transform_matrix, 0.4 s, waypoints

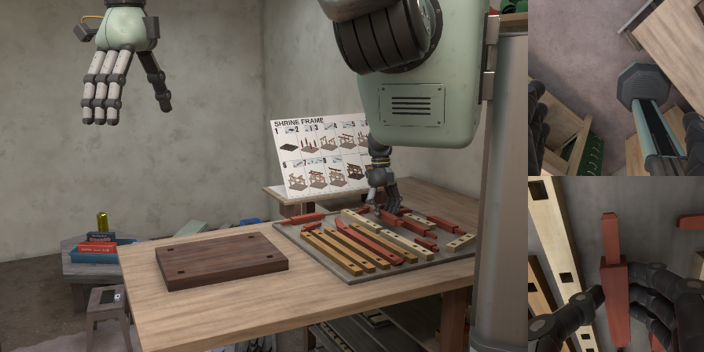R 246 -612 54, -10 10 -99, -67 -74 0, 18, tips 0 -18 144, 23 18 146, 0 18 146, -23 18 146. L 429 314 486, 0 0 -100, 0 -100 0, 126, tips 0 76 145, 23 -74 147, 0 -74 147, -23 -74 147. Base. Camera -80 901 559, 43 -87 -24, -90 -44 -3
right matrix: 0.738 -0.667 -0.101 0.246 -0.660 -0.745 0.095 -0.612 -0.139 -0.004 -0.990 0.054; gripper: 0.018; thumb: 0.000 -0.018 0.144; index: 0.023 0.018 0.146; middle: 0.000 0.018 0.146; ring: -0.023 0.018 0.146
left matrix: 1.000 0.000 -0.002 0.429 0.000 -1.000 0.001 0.314 -0.002 -0.001 -1.000 0.486; gripper: 0.126; thumb: 0.000 0.076 0.145; index: 0.023 -0.074 0.147; middle: 0.000 -0.074 0.147; ring: -0.023 -0.074 0.147
base: 0.000 0.000 0.000

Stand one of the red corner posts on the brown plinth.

right matrix: 0.444 -0.896 -0.027 0.294 -0.879 -0.441 0.179 -0.565 -0.172 -0.056 -0.984 0.100; gripper: 0.004; thumb: 0.000 0.001 0.136; index: 0.023 0.007 0.142; middle: 0.000 0.007 0.142; ring: -0.023 0.007 0.142
left matrix: 1.000 0.000 -0.001 0.429 0.000 -1.000 -0.001 0.314 -0.001 0.001 -1.000 0.485
base: 0.000 0.000 0.001
